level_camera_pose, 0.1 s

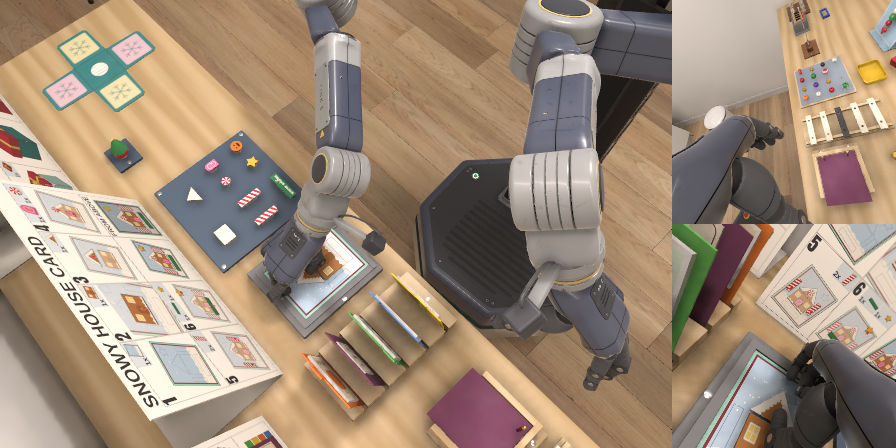R -88 909 330, 0 100 0, -74 0 -67, 22, tips 16 22 106, 17 73 108, 6 44 74, -10 40 66, -22 39 59. L 216 646 152, -22 97 -6, -85 -16 51, 96, tips 15 12 123, 21 -106 124, 4 -106 125, -13 -107 122, -28 -104 102. Camera 922, -3 90 43, 100 3 0
R478727333500600500426500433022t500500500i500500500m500500500r500500500l500500500 L554661288478597494415484551096t500500500i500500500m500500500r500500500l500500500

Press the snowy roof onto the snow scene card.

R478728333500600500426500433022t500500501 L554662288
